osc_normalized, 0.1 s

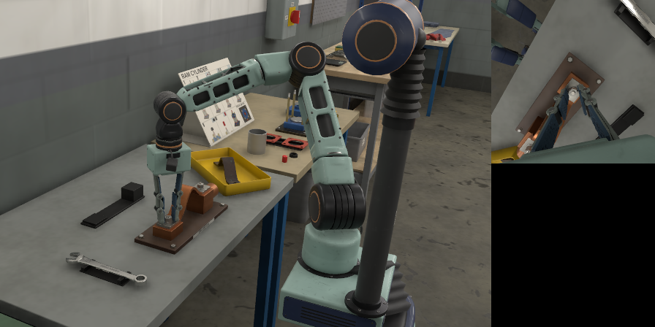R 447 29 70, 0 1 -100, 66 75 0, 24. Base. Camera -135 1114 704, 31 -88 -37, -93 -36 7

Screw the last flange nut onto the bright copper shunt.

[0.002, -0.001, -0.001, 0.001, -0.001, 0.167, 0.65, 0.000, 0.000, 0.000]
